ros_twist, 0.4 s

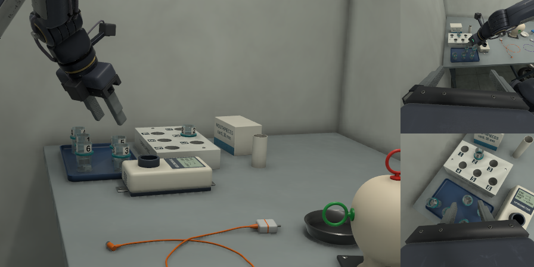R 533 -231 107, 54 -14 -83, -26 -97 0, 50. L 399 59 283, 38 -73 -57, -87 -48 3, 110. Camera -445 -788 343, 91 34 -23, 36 -93 3

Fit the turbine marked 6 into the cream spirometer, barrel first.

right_twist: {linear: {x: -0.092, y: 0.058, z: -0.037}, angular: {x: -0.01, y: 0.03, z: 0.09}}
right_gripper: {position: 0.050}
left_twist: {linear: {x: -0.001, y: 0.001, z: 0.000}, angular: {x: 0.00, y: 0.00, z: 0.00}}
left_gripper: {position: 0.110}
